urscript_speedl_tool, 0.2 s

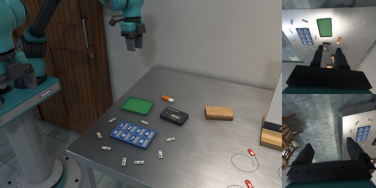R -341 316 511, 0 100 0, 47 0 88, 94. L -36 351 915, 4 100 -9, 64 4 77, 35. Camera 624, -1 54 84, 100 3 0

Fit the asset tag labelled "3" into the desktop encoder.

speedl(in_tool([0.000, 0.000, 0.000, 0.00, 0.00, 0.00]), a=5) # right
rq_move(0) # right
speedl(in_tool([-0.117, -0.188, 0.092, 0.16, -0.24, 0.46]), a=5) # left
rq_move(193) # left
